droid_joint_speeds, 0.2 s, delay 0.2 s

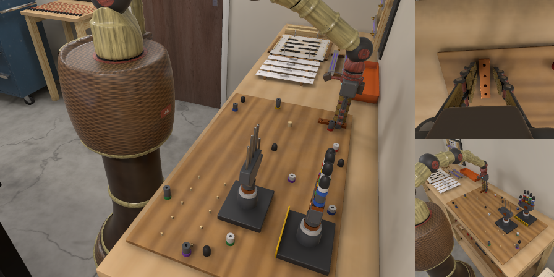R joints -25 72 16 38 0 54 22, 758 347 34, 0 0 -100, 6 -100 0, 37. Torso joints 416. Base. Camera 783 -794 693, -37 72 -58, 89 46 0

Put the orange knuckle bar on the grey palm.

[0.00, 0.00, 0.00, 0.00, 0.00, 0.00, 0.00, 0.86, 0.000, 0.000, 0.000, 0.00]
